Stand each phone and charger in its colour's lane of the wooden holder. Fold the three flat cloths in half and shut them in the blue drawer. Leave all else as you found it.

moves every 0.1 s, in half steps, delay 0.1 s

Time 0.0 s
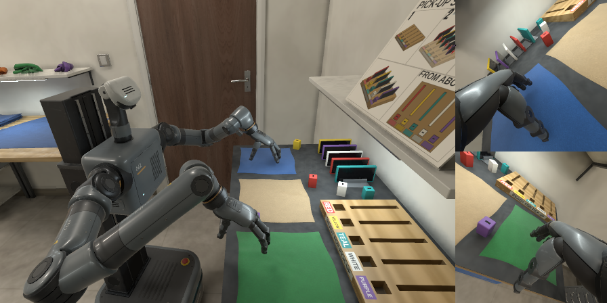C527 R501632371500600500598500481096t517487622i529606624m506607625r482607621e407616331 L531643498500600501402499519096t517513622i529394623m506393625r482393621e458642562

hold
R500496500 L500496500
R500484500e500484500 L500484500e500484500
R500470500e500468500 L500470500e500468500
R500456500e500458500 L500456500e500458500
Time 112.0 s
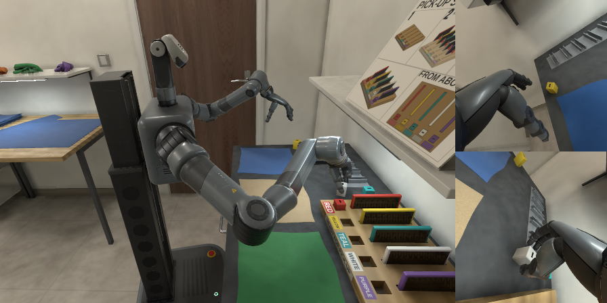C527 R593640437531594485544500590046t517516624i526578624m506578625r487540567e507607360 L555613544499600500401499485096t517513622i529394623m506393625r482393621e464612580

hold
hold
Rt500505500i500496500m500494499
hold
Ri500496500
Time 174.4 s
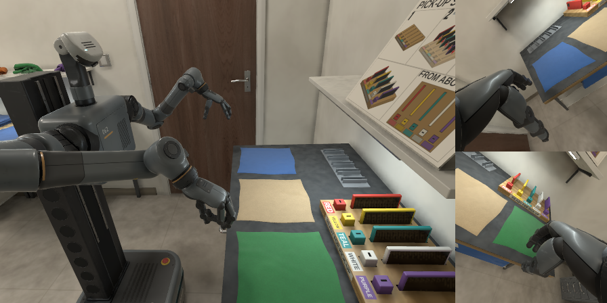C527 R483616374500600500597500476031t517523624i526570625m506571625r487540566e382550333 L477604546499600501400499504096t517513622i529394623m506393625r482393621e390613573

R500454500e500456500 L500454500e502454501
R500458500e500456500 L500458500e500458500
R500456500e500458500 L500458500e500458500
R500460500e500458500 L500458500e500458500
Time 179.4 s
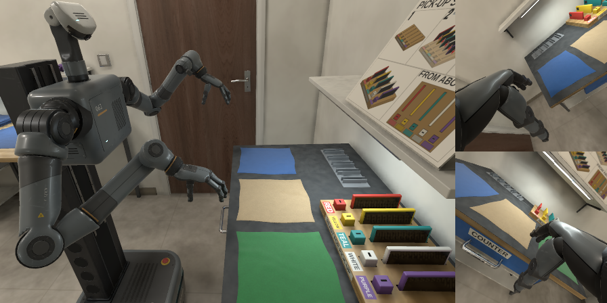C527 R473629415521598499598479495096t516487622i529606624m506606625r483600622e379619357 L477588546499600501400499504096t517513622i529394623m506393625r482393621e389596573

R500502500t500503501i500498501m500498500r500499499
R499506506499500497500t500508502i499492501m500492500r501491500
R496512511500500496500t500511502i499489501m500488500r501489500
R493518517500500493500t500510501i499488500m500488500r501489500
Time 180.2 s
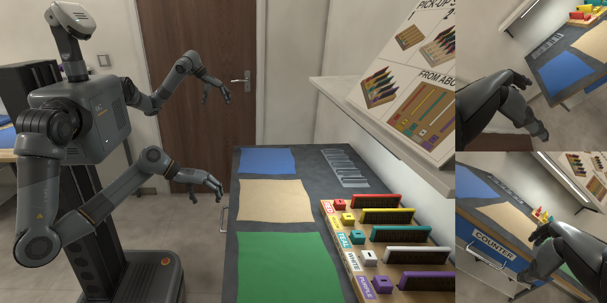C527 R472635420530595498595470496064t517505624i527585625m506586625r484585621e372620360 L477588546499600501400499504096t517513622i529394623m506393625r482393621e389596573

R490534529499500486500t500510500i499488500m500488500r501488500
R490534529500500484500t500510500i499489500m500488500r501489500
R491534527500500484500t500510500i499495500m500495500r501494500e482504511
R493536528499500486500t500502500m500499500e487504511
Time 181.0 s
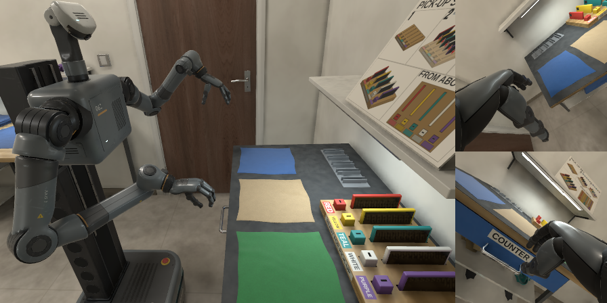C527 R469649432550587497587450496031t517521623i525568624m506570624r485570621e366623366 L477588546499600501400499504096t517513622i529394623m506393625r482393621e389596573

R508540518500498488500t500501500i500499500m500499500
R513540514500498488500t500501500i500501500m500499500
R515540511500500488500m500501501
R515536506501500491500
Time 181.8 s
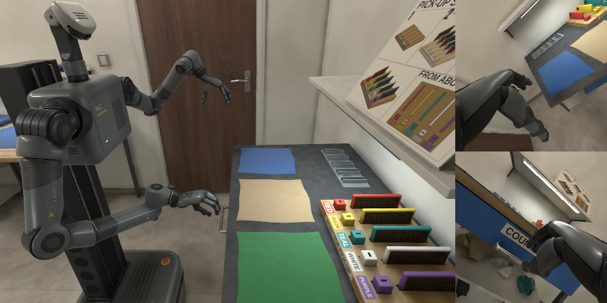C527 R474664438563578497578437496028t517524623i526569625m506569625r485570621e371626371 L477588546499600501400499504096t517513622i529394623m506393625r482393621e389596573

R506512501499500497500
hold
hold
hold
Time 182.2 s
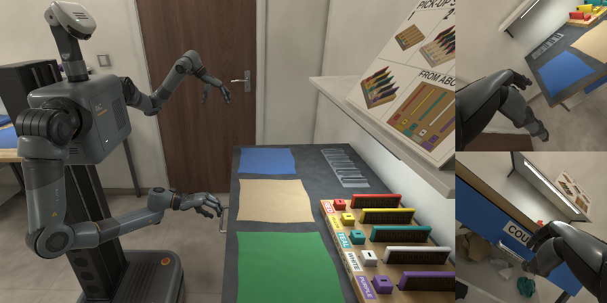C527 R475666438564577497577436496028t517524623i526569625m506569625r485570621e372626371 L477588546499600501400499504096t517513622i529394623m506393625r482393621e389596573

R500502500
R504506500
R506508501
R509508501
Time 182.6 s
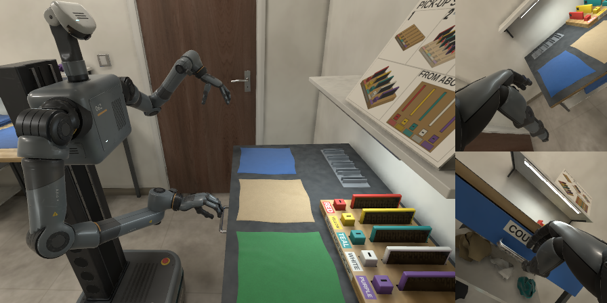C527 R476667438564577497577436496028t517524623i526569625m506569625r485570621e373626372 L477588546499600501400499504096t517513622i529394623m506393625r482393621e389596573

R509508501
R509508501
R506510501
R506510501
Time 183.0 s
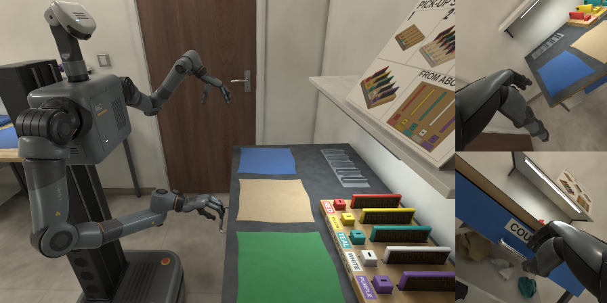C527 R478669438564577497577436496028t517524623i526569625m506569625r485570621e375627373 L477588546499600501400499504096t517513622i529394623m506393625r482393621e389596573

R506508501
R506508501
R506508501
R508508502
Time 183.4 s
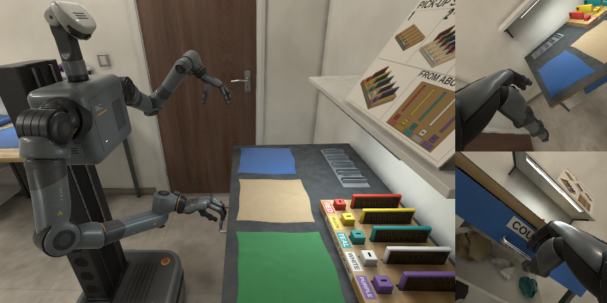C527 R479671439564577497577436496028t517524623i526569625m506569625r485570621e376627373 L477588546499600501400499504096t517513622i529394623m506393625r482393621e389596573

R509510501
R507510500
R506508501
R506508501
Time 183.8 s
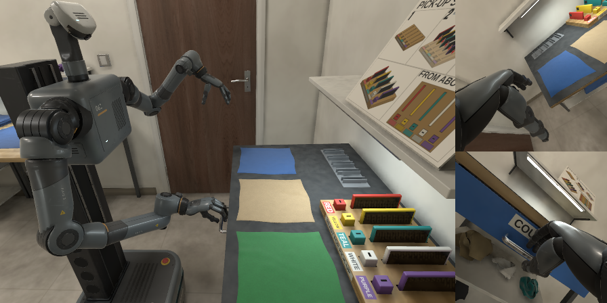C527 R481673439564577497577436496028t517524623i526569625m506569625r485570621e378628374 L477588546499600501400499504096t517513622i529394623m506393625r482393621e389596573

R507510500
R509508501
R508508502
R506506501
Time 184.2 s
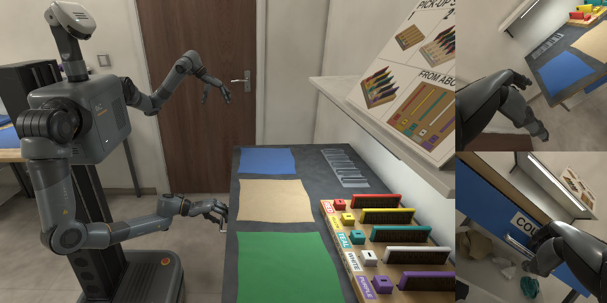C527 R483675439564577497577436496028t517524623i526569625m506568625r485570621e379628375 L477588546499600501400499504096t517513622i529394623m506393625r482393621e389596573

R504506500m500501500
hold
hold
Rm500503500
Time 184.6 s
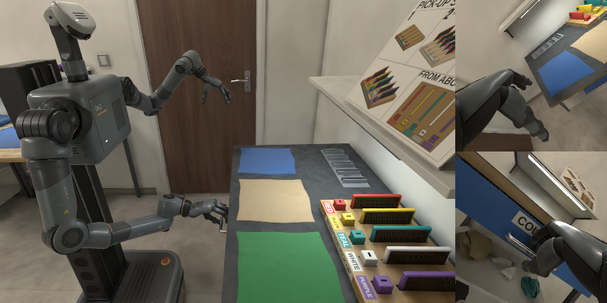C527 R483676440564576497576436496027t517524623i526569625m506567624r485570621e380628376 L477588546499600501400499504096t517513622i529394623m506393625r482393621e389596573

Rt500501500i500499500m500501501r500498500
Rt500505500i500495500m500497501r501494500
hold
Rt500504500i500495500m500496500r501494500
Rt500504500i500495500m500495500r501494500
Rt500504500i500495500m500495500r501494500
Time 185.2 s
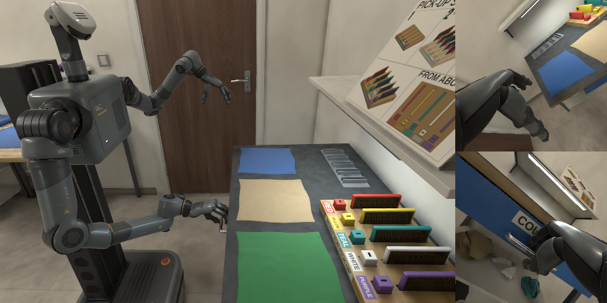C527 R483676439564577497577436496018t517529623i525564625m506563625r486563621e380628376 L477588546499600501400499504096t517513622i529394623m506393625r482393621e389596573

Rt500504500i500495500m500495500r501494499
Rt500504500i500495500m500495500r501494499
Rt500504500i500495500m500495500r501494500
Rt500504500i500495500m500495500
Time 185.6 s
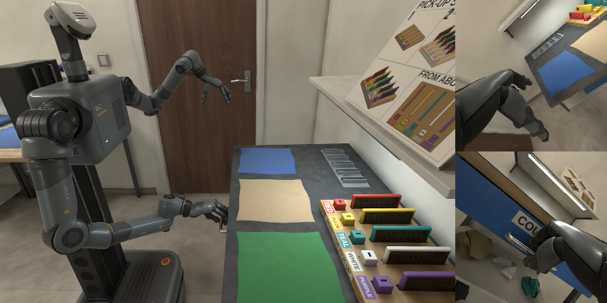C527 R483676439564577497577436496007t517534623i524558625m506557625r487556621e380628376 L477588546499600501400499504096t517513622i529394623m506393625r482393621e389596573

Rt500504500i499495500m500495500r500501500
Rt500504500i500495500
Rt500502500i500497500m500499500r500499499
Rt501513495i499492496m500497498r500497499
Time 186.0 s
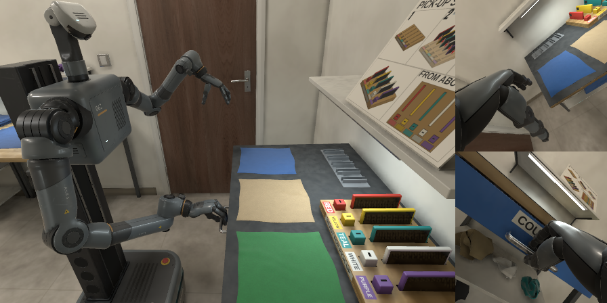C527 R483676439564577497577436496000t517537624i524554626m506552625r487556621e380628376 L477588546499600501400499504096t517513622i529394623m506393625r482393621e389596573

Rt503525489i499485492m500494496r500496498
Rt504531484i498481490m500491495r500495498
Rt504528486m500493496
hold
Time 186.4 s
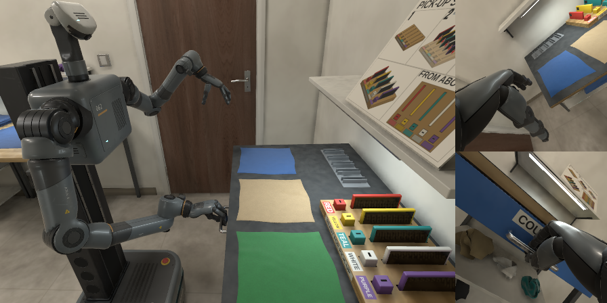C527 R483676439564577497577436496000t517541622i524552624m506550623r487554620e380628376 L478588546499600501400499504096t517513622i529394623m506393625r482393621e389596573

Rm500494497
hold
Rr500496498
hold
R496494500
R493494500
R488494500t504528486r500497499
R481494501
R474494501
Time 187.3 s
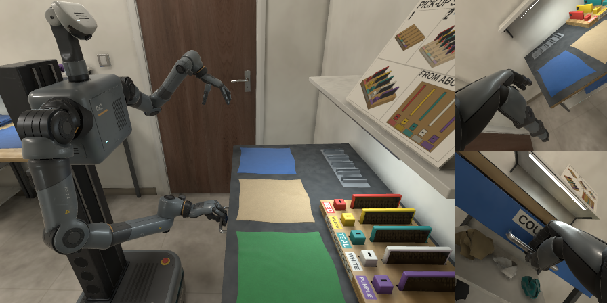C527 R483676439564577497577436496000t517542622i524552624m506549623r487554621e379628375 L478588546499600501400499504096t517513622i529394623m506393625r482393621e389596573

R468494503
R464494502
R467494502
R467494502
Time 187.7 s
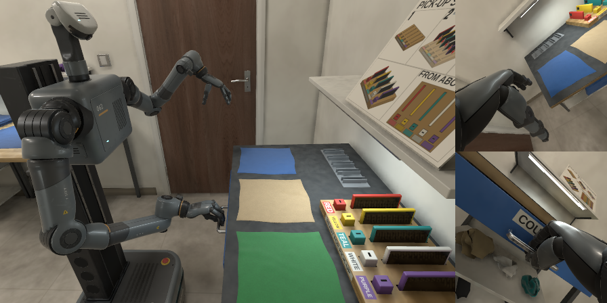C527 R479676440564577497577436496000t517542622i524553624m506550624r487554621e377628375 L478588546499600501400499504096t517513622i529394623m506393625r482393621e389596573

R467494502
R468494503
R471494502
R477494500
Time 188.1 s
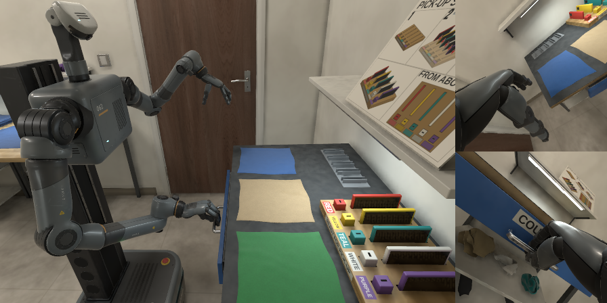C527 R476676440564577497577436496000t517542622i524553624m506550624r487554621e375627374 L478588546499600501400499504096t517513622i529394623m506393625r482393621e389596573

hold
hold
hold
R481494501
R474494501
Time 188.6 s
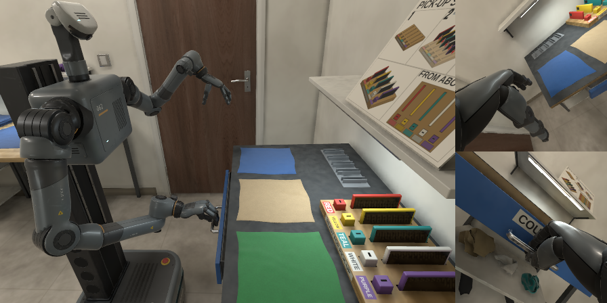C527 R475676440564577497577436496000t517542622i524553624m506550624r487554621e374627374 L478588546499600501400499504096t517513622i529394623m506393625r482393621e389596573

R464494502
R457494503
R451494501
R445494503
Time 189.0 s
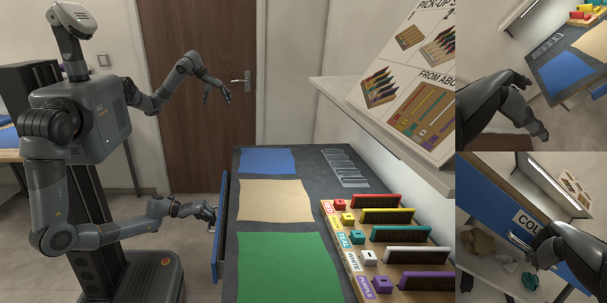C527 R470676440564577497577436496000t517542622i524553624m506550624r487555621e370627373 L478588546499600501400499504096t517513622i529394623m506393625r482393621e389596573

R443494502
R443494502
R443494502
R443494502
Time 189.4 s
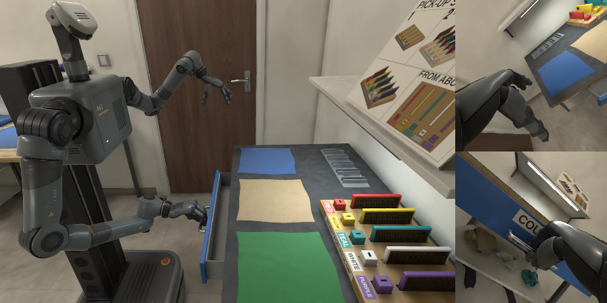C527 R461676440564577497577436496000t517542622i524553624m506550624r487555621e365626371 L478588547499600501400499504096t517513622i529394623m506393625r482393621e389596573

R442494504
R442496504
R442496501
R441496503
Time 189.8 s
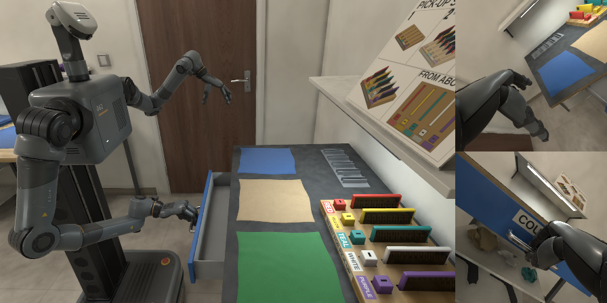C527 R453676441564577497577436496000t517543622i524553624m506550624r487555621e360624370 L478588546499600501400499504096t517513622i529394623m506393625r482393621e389596573

R443496502
R443496502
R445496503
R448496502
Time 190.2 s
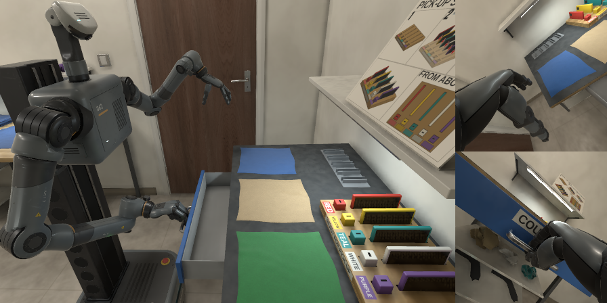C527 R444676441564577497577436496000t517543622i524553624m506550624r487555621e356622369 L478588546499600501400499504096t517513622i529394623m506393625r482393621e389596573

R455496502
R462496501
R472496500
R479496500
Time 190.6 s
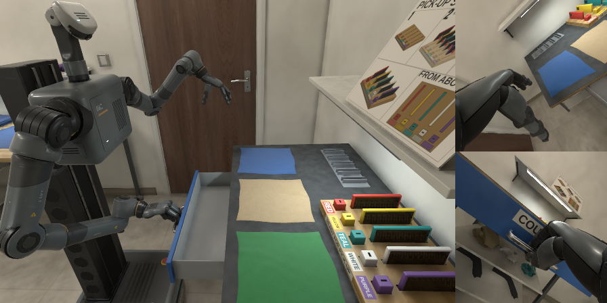C527 R438676442564577497576436496000t517543622i524553624m506550624r487555621e354621368 L478588546499600501400499504096t517513622i529394623m506393625r482393621e389596573

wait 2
R484496500
R479496500
R475496499
R472496500
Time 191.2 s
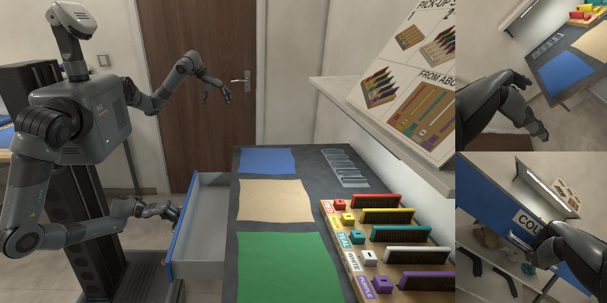C527 R437676442564577497577436496000t517543622i524553624m506550624r487555621e354621368 L478588547499600501400499504096t517513622i529394623m506393625r482393621e389596573

R474496501
R474496501
R474496501
R472496500
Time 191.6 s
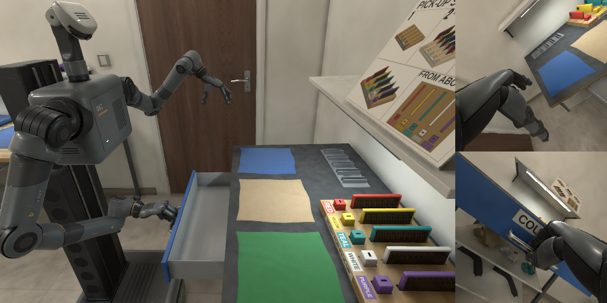C527 R435676442564577497576436496000t517543622i524553624m506550624r487555621e353621368 L478588546499600501400499504096t517513622i529394623m506393625r482393621e389596573

R472496500
R474496501
R474496501
R472496500
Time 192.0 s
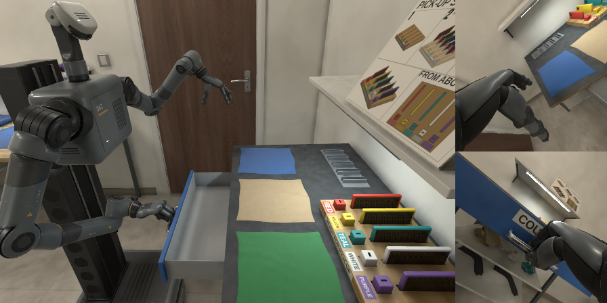C527 R432676442564577497576436496000t517543622i524553624m506550624r487555621e351620368 L478588546499600501400499504096t517513622i529394623m506393625r482393621e389596573

R472496500
R474496501
R474496501
R472496500
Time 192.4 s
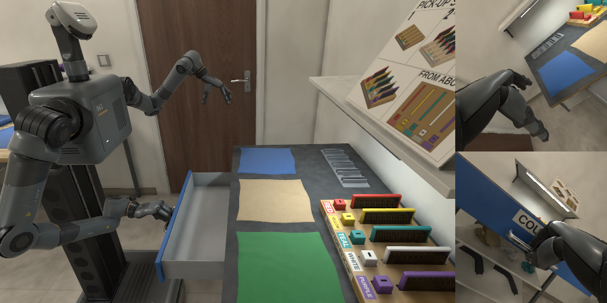C527 R430676442564577497576436496000t517543622i524553624m506550624r487555621e350620368 L478588547499600501400499504096t517513622i529394623m506393625r482393621e389596573

R472496500
R474496501
R474496501
R472496500
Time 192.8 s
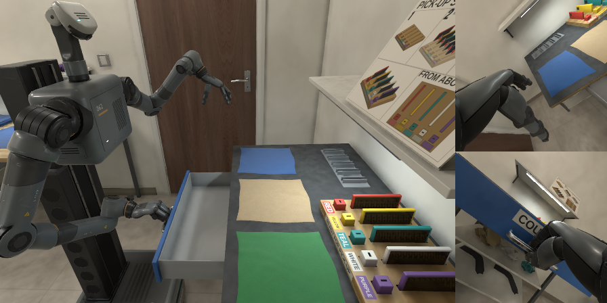C527 R428676442564577497576436496000t517543622i524553624m506550624r487555621e349619368 L478588546499600501400499504096t517513622i529394623m506393625r482393621e389596573

R472496500
R472496500
R474496501
R474496501
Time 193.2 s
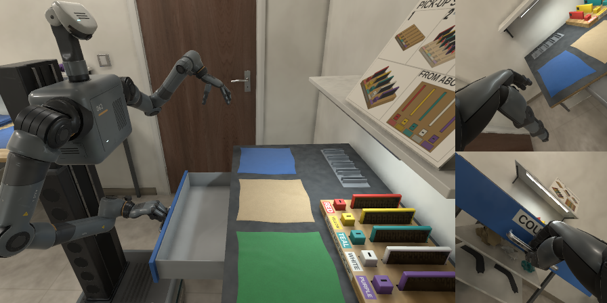C527 R425676442564577497576436496000t517543622i524553624m506550624r487555621e348619368 L478588547499600501400499504096t517513622i529394623m506393625r482393621e389596573

R472496500
R472496500
R472496500
R474498501
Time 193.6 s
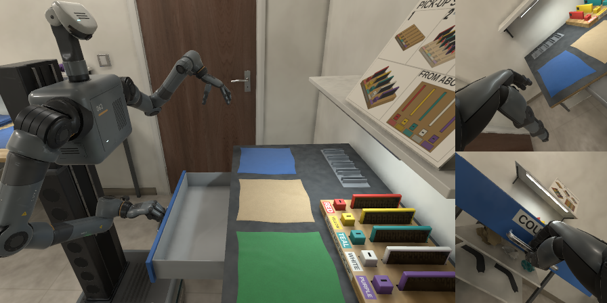C527 R423676442564577497576436496000t517543622i524553624m506550624r487555621e347618367 L478588547499600501400499504096t517513622i529394623m506393625r482393621e389596573

R472498500
R472496500
R472496500
R474496501
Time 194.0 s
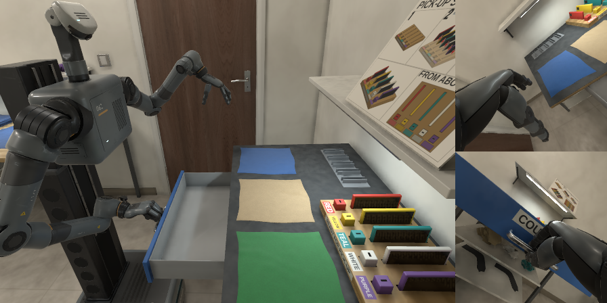C527 R421676443564577497576436496000t517543622i524553624m506550624r487555621e346618367 L478588547499600501400499504096t517513622i529394623m506393625r482393621e389596573

R474498501
R475498499
R475496499
hold
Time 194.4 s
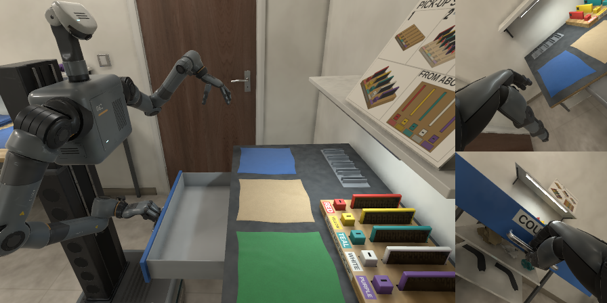C527 R419676443564577497576436496000t517543622i524553624m506550624r487555621e346617367 L478588546499600501400499504096t517513622i529394623m506393625r482393621e389596573

hold
hold
R498498499500500500500
hold
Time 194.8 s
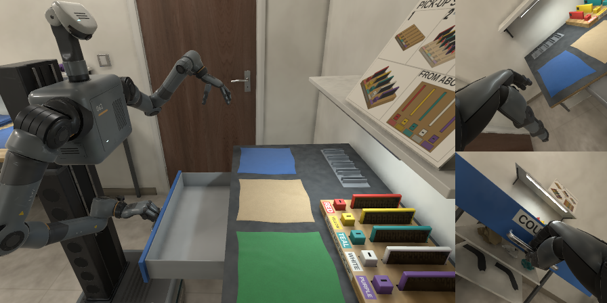C527 R418676443564577497577436496000t517543622i524553624m506549623r487554621e346617367 L478588546499600501400499504096t517513622i529394623m506393625r482393621e389596573

R496498500
hold
hold
R500500500
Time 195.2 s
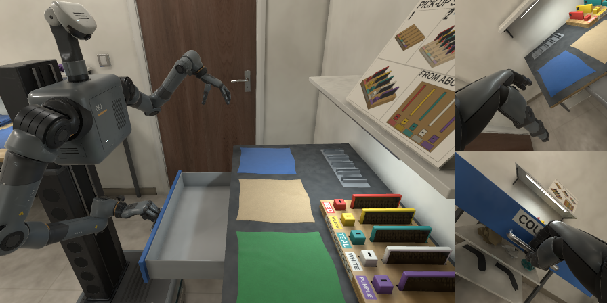C527 R418676443564577497576436496000t517543622i524553624m506549623r487554621e346617367 L478588546499600501400499504096t517513622i529394623m506393625r482393621e389596573

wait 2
Rt504526486
Rt503517492i499489495m500496498r500498499
Rt500503498i500498499m500499500r500499500
Rt499498500i500502501m500502501r500501500
Rt499497499i500503500m500503500r500502500
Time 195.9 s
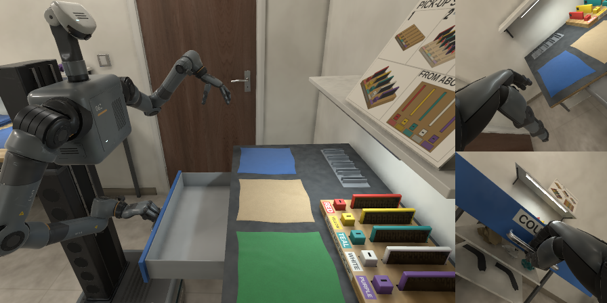C527 R419676443564576497576436496000t516541622i524553624m506550624r487553621e346618367 L477588546499600501400499504096t517513622i529394623m506393625r482393621e389596573

Rt500497500i500503500m500504500r500503500
Ri500503500m500504500r500503500
Rt500493501i501507501m500510501r499507500
Rt500488502i501511501m500513501r499509500
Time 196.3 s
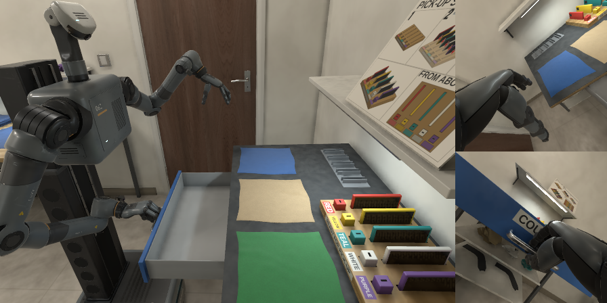C527 R418676443564577497576436496000t516539622i524557624m506554624r487557621e346618367 L477588546499600501400499504096t517513622i529394623m506393625r482393621e389596573

Rm500512501r499509500
Rr499506500
Ri500502499m500503500
Rt501499500m500503500
